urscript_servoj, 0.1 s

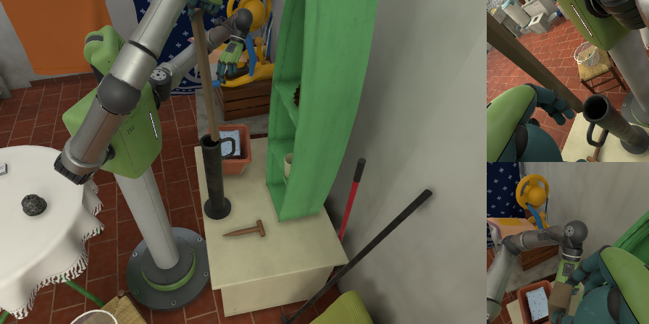R joints 142 -4 -75 52 150 -82 20, 272 208 1031, -44 16 -88, 33 94 1, 16, tips 15 26 124, 16 67 125, 6 45 62, -10 43 55, -22 42 51. L joints 75 87 -36 111 142 -108 -53, 292 364 734, 0 0 -100, 16 99 0, 52, tips 15 -13 124, 24 -80 126, 7 -81 125, -10 -40 67, -21 -39 59. Camera 741 -643 1411, -24 64 -73, 94 35 0
servoj([2.4737, -0.0723, -1.3047, 0.9049, 2.6133, -1.4374, 0.3496]) # right
rq_move(213) # right
set_thumb([0.015, 0.026, 0.124]) # right
set_index([0.016, 0.067, 0.125]) # right
set_middle([0.006, 0.045, 0.062]) # right
set_ring([-0.010, 0.043, 0.055]) # right
set_little([-0.022, 0.042, 0.051]) # right
servoj([1.3076, 1.5181, -0.6243, 1.9374, 2.4781, -1.8853, -0.9238]) # left
rq_move(117) # left
set_thumb([0.015, -0.013, 0.124]) # left
set_index([0.024, -0.080, 0.126]) # left
set_middle([0.007, -0.081, 0.125]) # left
set_ring([-0.010, -0.040, 0.067]) # left
set_little([-0.021, -0.039, 0.059]) # left

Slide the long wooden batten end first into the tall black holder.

servoj([2.4610, -0.0662, -1.3063, 0.9197, 2.6058, -1.4290, 0.3460]) # right
rq_move(253) # right
set_thumb([0.016, 0.040, 0.120]) # right
set_index([0.017, 0.054, 0.121]) # right
set_middle([0.006, 0.044, 0.063]) # right
set_little([-0.021, 0.041, 0.051]) # right
set_thumb([0.015, -0.014, 0.124]) # left
set_index([0.024, -0.081, 0.126]) # left
set_middle([0.007, -0.080, 0.125]) # left
